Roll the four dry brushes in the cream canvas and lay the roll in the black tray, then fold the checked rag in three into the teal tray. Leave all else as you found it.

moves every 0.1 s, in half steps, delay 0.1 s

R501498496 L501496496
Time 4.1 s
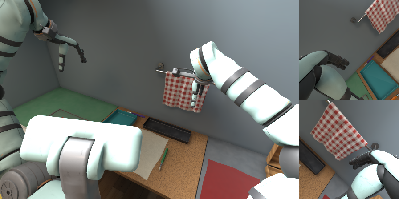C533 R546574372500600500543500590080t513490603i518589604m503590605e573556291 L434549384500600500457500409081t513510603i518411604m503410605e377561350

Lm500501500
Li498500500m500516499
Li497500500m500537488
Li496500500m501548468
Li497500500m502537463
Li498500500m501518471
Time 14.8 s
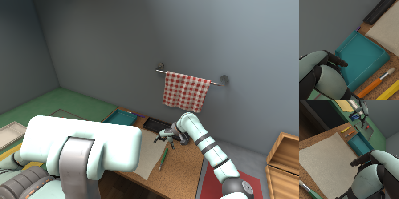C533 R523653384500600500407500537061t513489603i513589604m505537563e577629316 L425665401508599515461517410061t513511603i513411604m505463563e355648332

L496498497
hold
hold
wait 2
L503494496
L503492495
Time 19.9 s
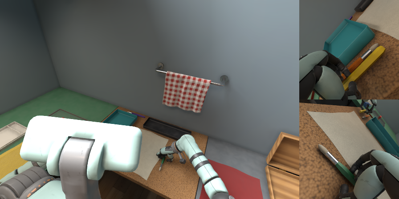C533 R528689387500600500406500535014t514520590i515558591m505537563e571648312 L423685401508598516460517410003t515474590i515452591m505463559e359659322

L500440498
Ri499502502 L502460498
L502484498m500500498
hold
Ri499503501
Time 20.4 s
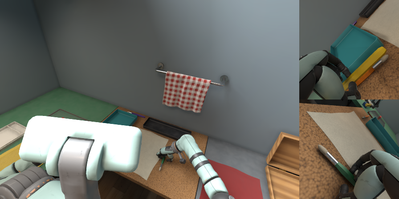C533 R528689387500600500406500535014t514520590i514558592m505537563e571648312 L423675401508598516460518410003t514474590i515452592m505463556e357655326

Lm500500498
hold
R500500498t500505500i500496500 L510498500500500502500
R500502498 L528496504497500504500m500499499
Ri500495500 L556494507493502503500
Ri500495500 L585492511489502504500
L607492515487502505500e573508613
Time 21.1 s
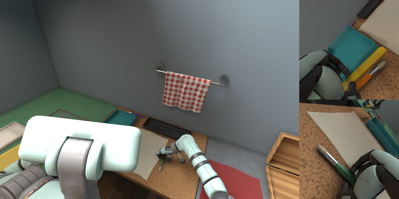C533 R527689387500600500406500535009t514524590i514555591m505537563e570648312 L430675402506599513459514410004t514474590i515452592m505463553e360655333

Rt500501500i500496501 L617492517486502507500e596512613
Rt500502500i500496501 L621492518486504507500e610510604
Ri500496501 L621496518486504507500e617506589
Rt500499500i500499500m500500499 L621502516485504505500e622506572
Rt500501499i500498499m500500498 L621508516485502505500
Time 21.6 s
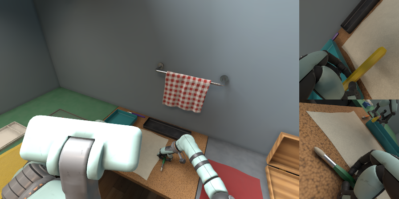C533 R527689387500600500406500535005t514526590i515551591m505537563e570648312 L461675407499600499457499410004t514474590i515452592m505462553e386657362

R503498496t501504498i501497498m500500497 L617512515487502505500
R503490496 L611516514489504506500
R501476496t501505499i501496499m500500497 L591524512489504504500
R499466496 L564530507494502501500
R496454497i500496499m500500497 L534532503498500500500
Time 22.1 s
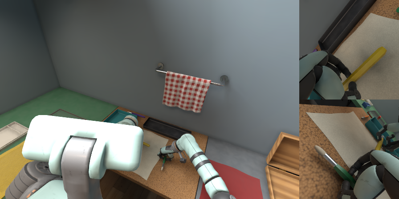C533 R528687387500600500406500535004t515527590i516550591m505537560e571647312 L491680412491599486455484412004t514474590i515452592m505462553e417655373

R498440498t500505498i500495498 L510530500
R498446498m500500497 L500522498
R498474498
Rm500500498
R500498498m500500498
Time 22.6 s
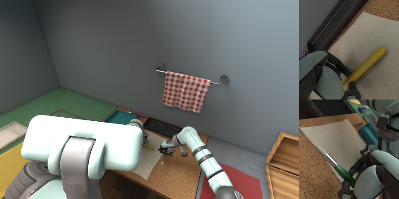C533 R528676387500600500406500535003t515527590i515549591m505537556e574641313 L496687412491599485455483412004t514474590i515453592m505462553e421657372

hold
hold
Rm500501499
L496498497
hold
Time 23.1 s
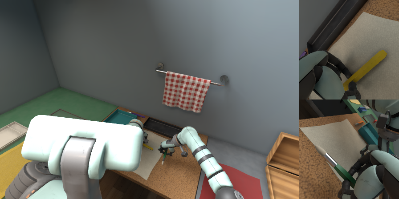C533 R528676387500600500406500535003t515527590i515549591m505537554e574641313 L496687412492599485455483412004t514474590i515453592m505462553e421657372

hold
hold
L500494498t500498499i501503499
L500490498t500501500i500501500
L498488498i500499500
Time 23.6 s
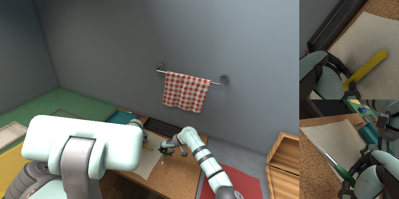C533 R528676387500600500406500535003t515527590i515549591m505538553e574641313 L495687412492599485455483412004t514474590i516453592m505462553e421657372

L498488498t500502500i500498500
L498484498t500503500i500497500
R498496500 L498478498t500503500i500496500
R493498505498508500500 L496476497t499507500i498490499m500501504
R488498510498520500500 L490474498t499512501i498485499m500500505
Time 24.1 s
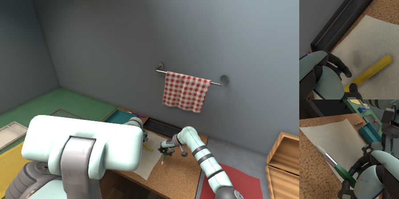C533 R527676388500600500407500536003t515527590i515549591m505538553e574641313 L495683412492599485455483412009t514478590i515449592m505462553e421656373

R478498520496536497500 L469470494t499515504i498482501m500500505
R467500530495550497500 L443466489t499515509i498482508m500500505
R462500535495558497500 L417468485500500498500t500515512i499482513m500500504
R462500535495562497500 L397474483t502517509i500485511m500501504
R460500537496562497500 L387478481500500500500t502514505i501489505m500500502e403496476
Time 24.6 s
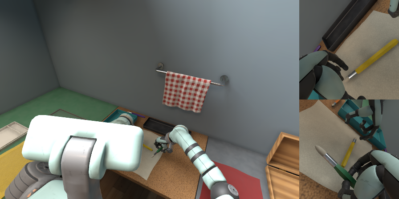C533 R520677395501600494430505571003t515527590i515549591m505538553e570640317 L480675410493599486455484412044t513499601i512421602m505463561e410655373

R462502537496562497500 L385480481500500500500t500508501i501494501e400492468
R462500537495562497500 L385484481500500500500t498503500i500496499e398488459
R462500537495564497500 L385490481502500500500t498501499e400486449
R462502537495564497500 L385496481e406488438
R464500538495562497500 L386498479500500500500t500501500e414490430
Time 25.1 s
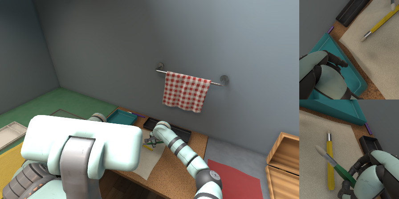C533 R509678406498599488483512598003t515527590i515549591m505538553e558636326 L449672406494599488455487412060t513510603i513412604m505463562e381652362

R464500536495562497500 L392500480t500501500e425492426
R464502536495562497500 L400500482502500500500e439496427
R469508531497554495500 L423498487e458498443
R475514522497542495500 L449500490e478500465
R485522511498528498500e411476505 L476498495
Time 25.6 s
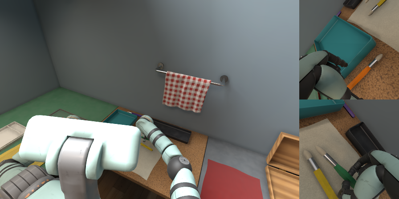C533 R500680416493599484536517592003t515527590i515549591m505538553e533629335 L423672402495599489454488412061t513511603i513411604m505463562e362651343

R493528503500514500500e437486500 L495496497
R502522500e456496495
R503512496e474502497
R501504494e488502498
Re492500498
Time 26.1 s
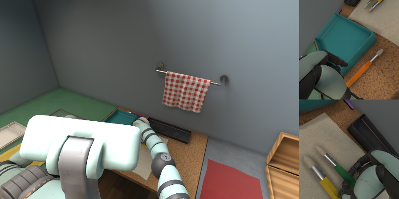C533 R498687418492598484545518588003t515527590i515549591m505538553e517626335 L421673401494599489455487412061t513511603i513411604m505463562e360650340

hold
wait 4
L503496496
hold
L502498498
hold
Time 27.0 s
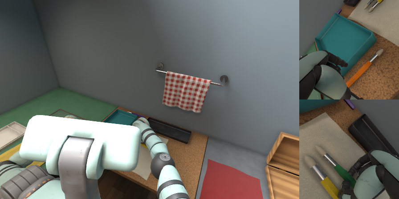C533 R498687418492598484545518588003t515527590i515549591m505538553e517626335 L422673401494599489455487412061t513511603i513411604m505463562e360650340

hold
R502492492t500503499i500498500 L504508499500498500500
R502490492t500499500i500499500 L508522500500496500500
R503490495i500501500 L506530499502496500500
R503486495t500498500i500502500 L502532498
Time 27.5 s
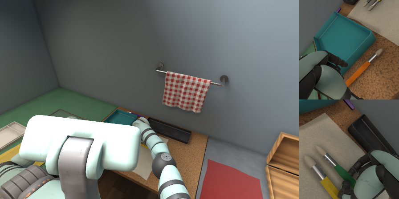C533 R498686418492598484545518588004t514527590i515549591m505538553e518626335 L422676402495599488456487411061t513511603i513411604m505463562e361652340

R501482494t500498500i500503500 L500526498
R501478494t500497500i500503500 L499516496
R504474493t500492500i499509500m500499503 L495506487500500500500e503512486
R510474490502494498500t499488501i498514500m500499506 L492498478
R528470483504482499500t497488501i498515500m500498506 L491496474
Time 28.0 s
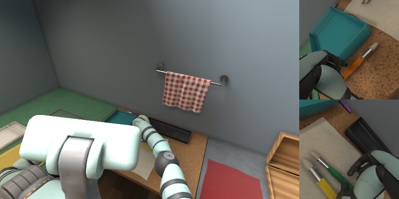C533 R498682418492598484545518588010t514522590i515554591m505538553e521624336 L422682401495599489457488411061t513511603i513411604m505463562e363657336

R550468475504468499500t497492500m500500505e613494496 L491496476
R574474468507452497500m500500504e633496480 L491496476
R588480460509442498500t500498500 L491496476
R595480456509436498500 L495496485
R597482454509434496500m500500501 L499494494
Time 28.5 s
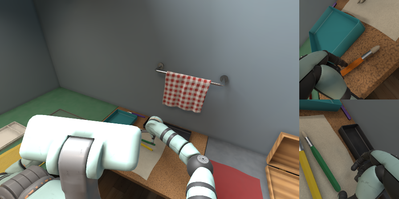C533 R514676412500599489512511599029t511511591i513569591m505536561e553624331 L419682395495599489457488411061t513511603i513411604m505463562e359657330

R599484457509434496500t501500500 L500484498
R598484459509434498500 L502472502
R598482459509434496500 L503470505
R598482459509436496500 L505470507
R594484460509438498500 L506466511
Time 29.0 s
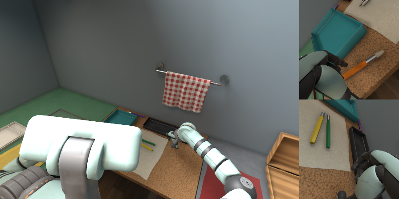C533 R541671401508600501451502587030t513510591i513569591m505536562e580626314 L419678395495599489457488411061t513511603i513411604m505463562e358653332

R587486462509442498500 L507466514
R567490473507456497500 L505478507e504492521
R545492480504472499500 L502490500e505504507
R520494490502486500500
R505494495
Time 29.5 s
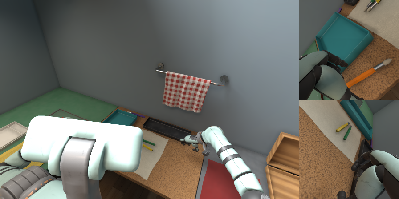C533 R561669393507599512418499557030t513510591i513569591m505536562e588629304 L421672398495599489457488411061t513511603i513411604m505463562e358650337

hold
hold
L502502502502508498500t500497501i500503501
L505506505507516495500t500492501i500508501
L507510507511520494500t500489498i500511496
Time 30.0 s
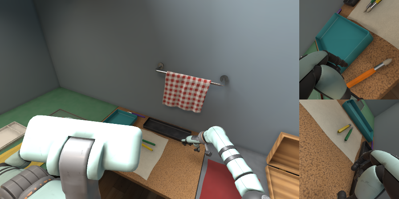C533 R561668392507599512417499555030t513510591i513569591m505536562e588628304 L421673398495599490454488412060t513510603i513411604m505463562e359650337

L507512507511522494500t500489493i500512491
L507510507509522494500t500488488i500512487
L505508507509518494500t500490490i500507493
L504504503t500496499i500503499m500500499
L500498498502502500500t500500498i500500498m500500501
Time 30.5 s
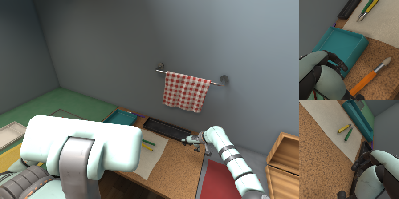C533 R561668392507599512417499555030t513510591i513569591m505536562e588628304 L423676401500600499438499422033t513493595i513430594m505463562e362659332

Lt500500498i500499499m500500501
L500496498t500497498i500502499m500500499
Lt500495499i500504500m500500497
Lt500499498i500501498m501500500
Lt500500499i500499500m500500501
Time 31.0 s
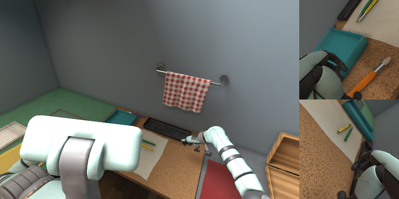C533 R561668392507599512417499555030t513510591i513569591m505536562e588628304 L423676401500600500437500422029t513490593i513432593m505463561e362659332

Lt500501498i500498498
Lt500501499i500499499
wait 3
L506504501t500495499i500505500
L511514506500502498500
L507530504t500495500e521528496
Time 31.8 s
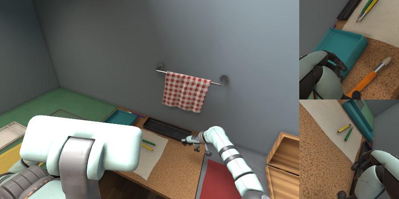C533 R561668392507599512417499555030t513510591i513569591m505536562e588628304 L423677401500600500437500422029t513489591i513432591m505463562e363659333

L502544498500500500500t501497500i501505500e522534484
L500540498t501498500i501505500e518526483
L500530498i501505500e515518489
L501518496t500498500i500505500
R500498498 L500508498t500498500i500505500
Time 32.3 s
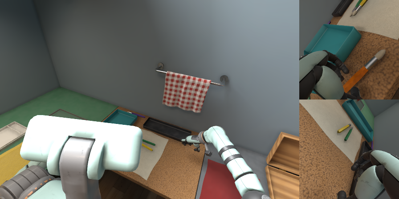C533 R561668392507599512417499555030t513510591i513569591m505536562e588628304 L424687402501600500437500423019t514484590i514440591m505463562e367666329

L500502498t500497500i500505500
Lt500496500i500505500
Lt500496500
Lt501496500i501504501
Lt501496500i501504501
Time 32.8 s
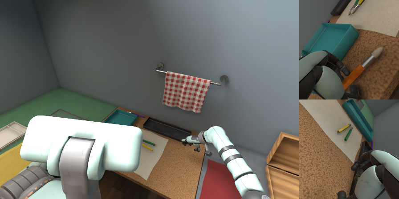C533 R561668392507599512417499555030t513510591i513569591m505536562e587628304 L424689402501600500437500423012t514479590i515446591m505463562e367667328

Lt501496500i501504501
Lt500496500i500504500
Lt500496500i500504500
Lt500500499i500501500
L498498498t500498499i500503499m500500498
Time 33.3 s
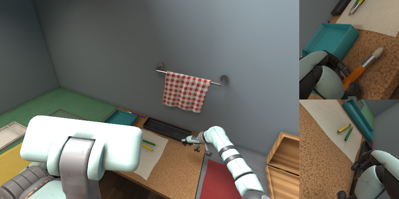C533 R561668392506599512417499555030t513510591i513569591m505536562e587628304 L424689402501600500437500423005t515475591i515451591m505463562e367667328

L498492498t501496498i501504498m500500497
L500482498t500496498
L500470498t501495498i501505498m500500497
L500462498t500495498
L500448498i500505498m500500497
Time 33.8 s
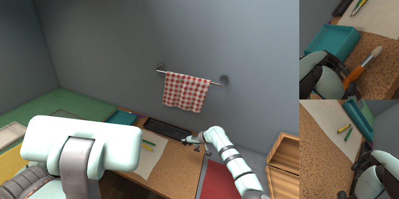C533 R561668393507599512417499555030t513510591i513569591m505536562e587628304 L424685402500600500437500423004t515474590i516452591m505463559e366665330

L498440498e486470528
L500460498m500500497
L500484498i501505498
hold
Lm500500498
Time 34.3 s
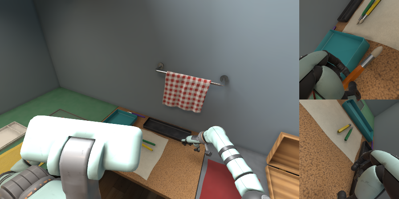C533 R561668393507599512417499555030t513510591i513569591m505536562e588629304 L424675402500600500437500423003t514474590i515452591m505463555e363659334

hold
hold
L518496504
L541496510498498502500
L568494516495494503500
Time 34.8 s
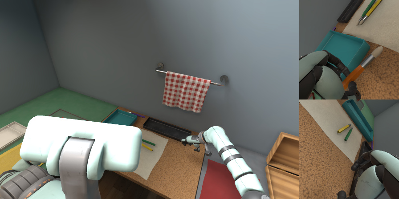C533 R561668392507599512417499555030t513510591i513569591m505536562e588628304 L427675403500600500437500423003t514474590i516452591m505463553e364659336

L591492522495492503500e557500581
L607492528495492503500e578504587
L615492527495492503500e592502588
L615492527495492503500e600500579
L615494527495492503500e609500569
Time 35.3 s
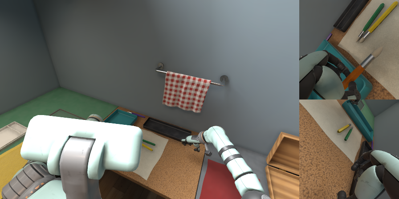C533 R561668393507599512417499555030t513510591i513569591m505536562e588628304 L454675410496600494443493418003t514474590i516452591m505463553e381658357

L614500529495492503500e615498556
L614506529495492503500e618496544
L613510527495492503500e618492534
L611514526495492503500
L600518522496494501500
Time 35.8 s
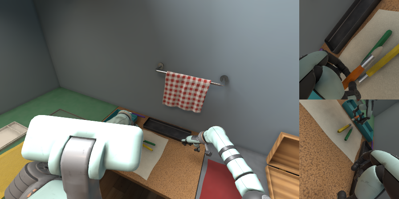C533 R561668393507599512417499555030t513510591i513569591m505536562e588628304 L485677419493599487450485415003t514474590i516452591m505463553e411656372

L582522517498496502500
L553530511500496500500
L525532505500498498500
L508526500
L500518498
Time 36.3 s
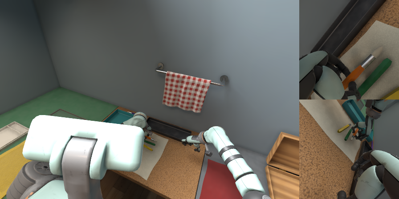C533 R561668392506599512417499555030t513510591i513569591m505536562e588628304 L501685423491598485453482413003t514474590i516452591m505463553e430654374

L498508498
L498500498
hold
hold
L498498498t500498500i500503499
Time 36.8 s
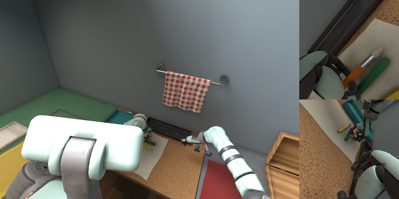C533 R561668392506599512417499555030t513510591i513569591m505536562e588628304 L502686423492599485453483413003t514473590i516452591m505463553e431655373

L498494498t500501500i500501500
L498490498i500499500
L496488497t500502500i500498500
L498482498t500502499i500498499
L498478498t500503500i500497499
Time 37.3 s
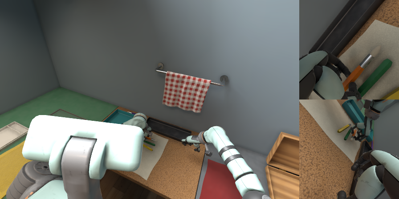C533 R561668392506599512417499555030t513510591i513569591m505536562e588628304 L501685423492599485453483413006t514475590i515451592m505463553e430654373

L498474502t499508501i499490500m500500503
L497472505500498500500t499512501i498485500m500500505
L492466521502496500500t499514504i498482502m500500506
L486460538502494498500t499515509i498481509m500500505
L483462554505494497500t500515513i499482514m500500504
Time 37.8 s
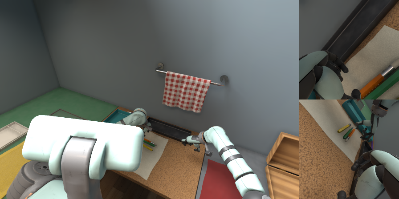C533 R561668392506599512417499555030t513510591i513569591m505536562e588628304 L500678427492599486455484412028t513489592i513434592m505463558e431651375

L481466564505492497500t501518510i500482510m500500503
L483472554504492499500t501514504i501488503
L487480536504494499500t500509500
L493488517t499504499
hold
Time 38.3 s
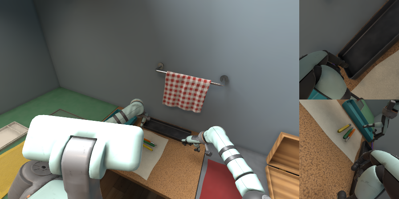C533 R561668393506599512417499555030t513510591i513569591m505536562e588628304 L497671441495599488460487409059t514510603i513414605m505463562e433643379

hold
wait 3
L496498497
hold
L496496497
hold
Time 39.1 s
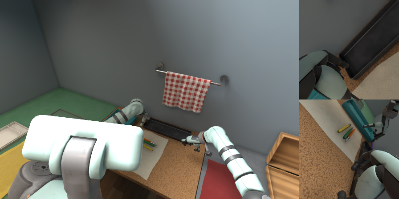C533 R561668392506599512417499555030t513510591i513569591m505536562e588628304 L496671441495599488460487409059t513511603i513415605m505463562e433643379

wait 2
B501502500
B505510500
B511523501
B517536501
B521544502
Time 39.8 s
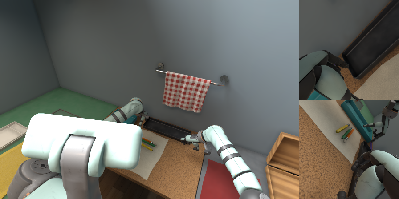C533 R559668396506599513417498555030t513510591i513569591m505536562e584628309 L494670444494599489460488409059t513511603i513414605m505463562e429643383

B522548502
B521547502
B518539501
B513527501
B507513501
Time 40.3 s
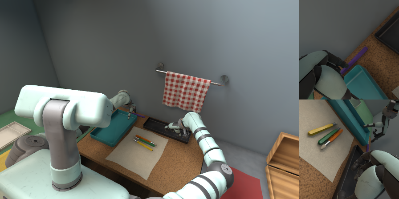C533 R539668419507599512416499555030t513510591i513569591m505536562e567628330 L473671467495599488461487409059t513511603i513414605m505463562e411643404

hold
hold
hold
hold
hold
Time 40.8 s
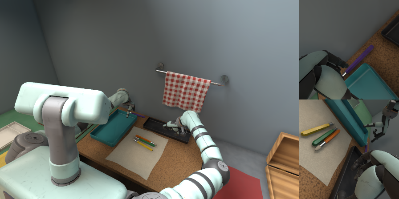C533 R538668420506599513416498555030t513510591i513569591m505536562e565628333 L472670468495599489461488409059t513511603i513414605m505463562e409643407

hold
hold
hold
hold
hold
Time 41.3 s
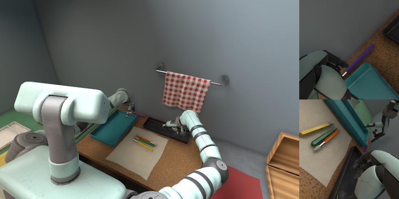C533 R537668421506599512416499554030t513510591i513569591m505536562e564628333 L472671469495599488461487409060t513511603i513414605m505463562e409643407

hold
hold
hold
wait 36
L513500509
L525504519502502500500
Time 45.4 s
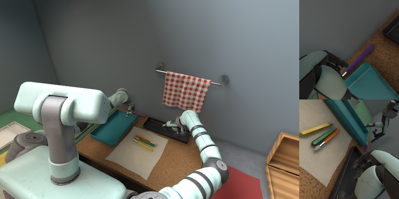C533 R537668421506599512416499554030t513510591i513569591m505536562e564628333 L472671469495599488461487409060t513511603i513413604m505463562e409643407

L523506527
L516508530
L510514522
L505520513500500498500
L501526506
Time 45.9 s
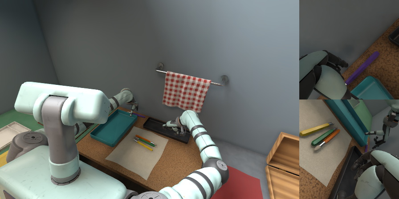C533 R537668421506599512416499554030t513510591i513569591m505536562e564628333 L478675476495599489460487409060t513511603i513413604m505463562e418636407

L498532500
L497526495
L497516495
L494506489
L490498478
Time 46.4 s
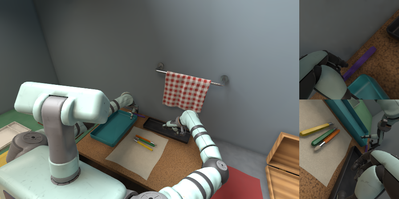C533 R537668421506599512416499554030t513510591i513569591m505536562e564628333 L478682477495599489460488409060t513511603i513413604m505463562e420638406

L489496475
L488496477
L491496484
L497494493
L500484498
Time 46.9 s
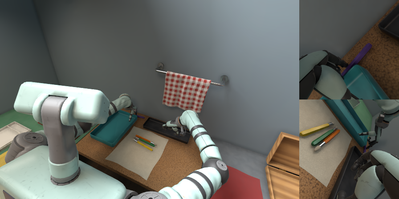C533 R537668421506599512416499554030t513510591i513569591m505536562e564628333 L476682472495599489460488409060t513511603i513413604m505463562e414643405

L498474498
L491478482
L484490466
L481496462
L482498460
